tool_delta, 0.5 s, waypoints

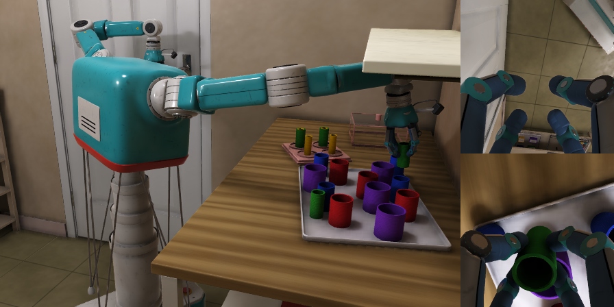R 459 363 1070, 23 97 0, -92 22 -33, 26, tips 0 -20 122, 19 0 122, 0 20 123, -20 0 122. L -318 312 1834, -1 100 0, 59 0 -81, 31, tips 0 23 123, 22 0 123, 0 -22 123, -22 0 123. Base. Camera 474, 0 33 94, 100 -1 0

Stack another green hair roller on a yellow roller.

R392541480498500500485t500505498i494500498m500492497r506500498 L500500500500500500501t500500500i501500500m500499500r499500500
